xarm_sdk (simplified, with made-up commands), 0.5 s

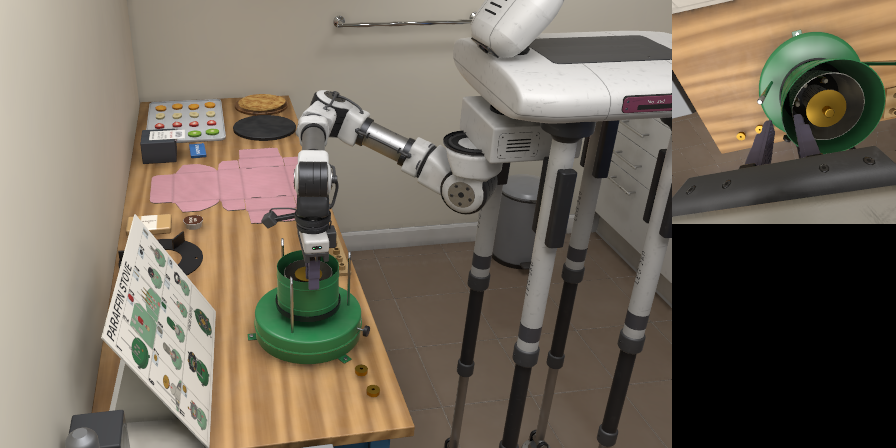R 620 170 962, 1 -2 -100, 0 -100 2, 28. Base. Camera 802 1393 1768, -16 -86 -48, -98 18 1
arm.set_servo_cartesian([620.5, 169.6, 961.8, 179.1, -0.3, -0.1])
arm.set_gripper_position(220)
base.move(0.0, 0.0, 0.0)

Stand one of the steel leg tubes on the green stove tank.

arm.set_servo_cartesian([598.5, 79.4, 986.3, 179.3, 0.0, -6.2])
base.move(0.0, 0.1, 0.0)
